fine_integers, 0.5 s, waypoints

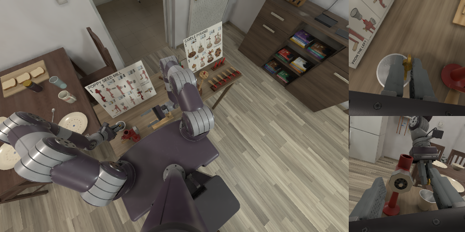R 294 -16 200, -1 100 -1, 89 1 46, 70. L 391 165 123, 34 -60 -72, -94 -26 -22, 15. Base. Camera -11 -31 911, 30 -20 -93, -56 -83 0
29438,-1572,19967,-9421,-15589,-15433,7034,39144,16499,12303,20722,-17188,10094,1504,0,0,0

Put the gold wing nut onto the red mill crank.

29445,-1534,19965,-9413,-15596,-15436,7034,35344,20266,14413,14960,-15686,15666,15,7,2,0
